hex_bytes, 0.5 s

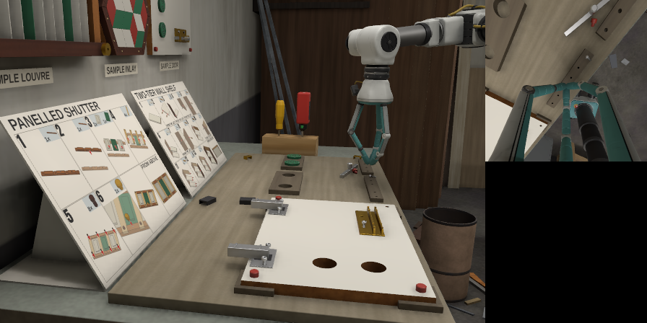R 326 265 1138, 0 100 0, 99 0 -10, 0, tips 0 -5 200, 5 3 200, -5 3 200. Base. Camera 360, 0 23 97, 100 -1 0

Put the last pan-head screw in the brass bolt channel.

92985D8187FF7FC8B1E808007528198B286081B74386181E800800800
